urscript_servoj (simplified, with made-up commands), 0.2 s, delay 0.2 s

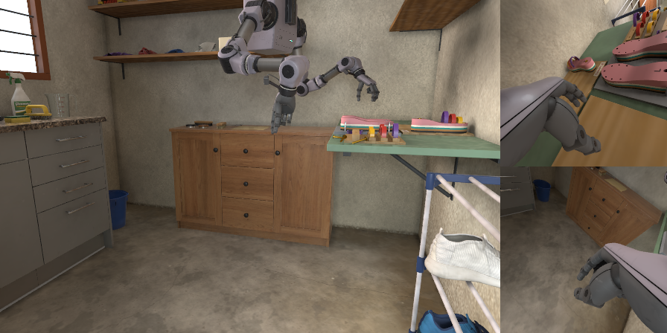R joints -2 49 87 64 -106 -118, 294 -555 919, -2 -29 -96, -52 82 -24, 5, tips 15 32 124, 22 61 126, 5 43 74, -11 41 66, -27 37 59. L joints -3 21 125 28 -83 -6, 440 300 1017, 0 0 -100, -94 34 0, 74, tips 15 -2 125, 25 -91 126, 5 -91 125, -11 -40 66, -27 -38 59. Torso joints 588. Base. Camera 815 -1642 1049, -49 85 -22, 87 50 0
right: servoj([-0.0326, 0.8551, 1.5228, 1.1247, -1.8540, -2.0634])
right: rq_move(242)
right: set_thumb([0.015, 0.032, 0.124])
right: set_index([0.022, 0.061, 0.126])
right: set_middle([0.005, 0.043, 0.074])
right: set_ring([-0.011, 0.041, 0.066])
right: set_little([-0.027, 0.037, 0.059])
left: servoj([-0.0535, 0.3612, 2.1856, 0.4871, -1.4435, -0.0980])
left: rq_move(59)
left: set_thumb([0.015, -0.002, 0.125])
left: set_index([0.025, -0.091, 0.126])
left: set_middle([0.005, -0.091, 0.125])
left: set_ring([-0.011, -0.040, 0.066])
left: set_little([-0.027, -0.038, 0.059])
set_torso([0.588])
set_base([0.000, 0.000, 0.0000])

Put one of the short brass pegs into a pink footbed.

right: servoj([-0.0335, 0.8558, 1.5237, 1.1248, -1.8535, -2.0629])
right: set_middle([0.005, 0.044, 0.074])
right: set_little([-0.027, 0.038, 0.060])
left: servoj([-0.0532, 0.3589, 2.1856, 0.4857, -1.4446, -0.0991])
left: rq_move(58)
left: set_thumb([0.015, -0.001, 0.125])
left: set_index([0.024, -0.091, 0.125])
set_base([0.004, 0.053, 0.2164])
